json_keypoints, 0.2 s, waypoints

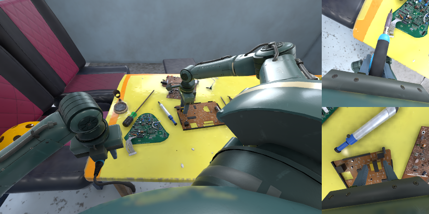R 416 -514 627, 0 0 -100, 84 -54 0, 44. L 351 -78 762, 9 -3 -100, -44 -90 -1, 27. Base. Head -42 44. Camera 90 -55 1167, 53 -48 -70, -67 -74 0
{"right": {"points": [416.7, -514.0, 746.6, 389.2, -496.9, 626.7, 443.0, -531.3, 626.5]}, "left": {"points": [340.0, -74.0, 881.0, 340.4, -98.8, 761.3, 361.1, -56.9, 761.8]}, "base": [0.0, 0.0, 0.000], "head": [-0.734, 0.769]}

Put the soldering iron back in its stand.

{"right": {"points": [416.8, -513.7, 739.6, 389.2, -496.8, 619.7, 443.0, -531.3, 619.5]}, "left": {"points": [340.3, -73.7, 881.5, 346.3, -86.8, 761.9, 355.2, -68.6, 762.1]}}
